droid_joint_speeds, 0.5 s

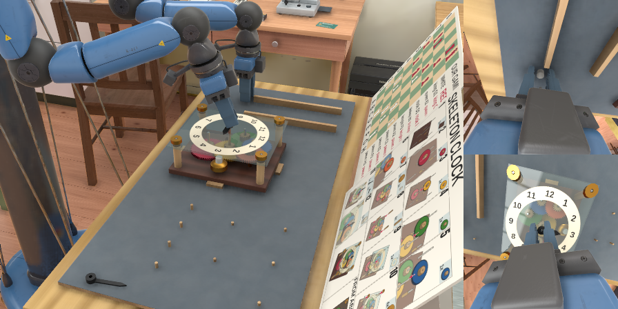R joints -23 8 99 -1 -88 1, 515 -43 123, 32 13 -94, 38 -93 0, 16. L joints 8 6 86 0 -92 -8, 462 261 23, 0 0 -100, 0 -100 0, 27. Torso joints 818. Base. Camera 822 -965 685, -26 79 -56, 95 31 0

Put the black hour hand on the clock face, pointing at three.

[0.00, -0.01, -0.09, 0.00, 0.10, 0.00, 1.00, 0.00, 0.01, -0.01, 0.00, 0.00, 0.00, 1.00, 0.000, 0.000, 0.000, 0.000]
